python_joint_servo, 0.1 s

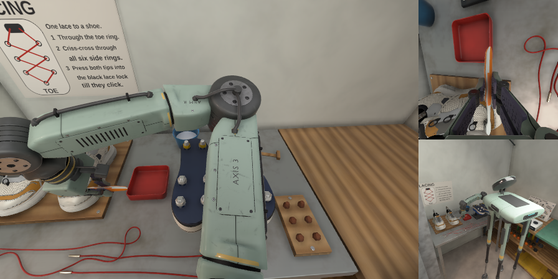R joints 6 111 -80 123 95 -98 20, 509 324 94, 35 -3 -94, -93 -12 -34, 12. Torso joints 599. Base. Head 6 40. Camera 241 8 518, 76 8 -64, 10 -99 0
arm.servo_j([0.111, 1.933, -1.396, 2.144, 1.666, -1.708, 0.355])
arm.gripper.move(0.012)
torso.move(0.599)
base.move(0.000, 0.000, 0.000)
head.move(0.100, 0.699)

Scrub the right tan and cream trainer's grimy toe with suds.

arm.servo_j([0.107, 1.932, -1.397, 2.141, 1.666, -1.713, 0.339])
arm.gripper.move(0.000)
head.move(0.100, 0.696)
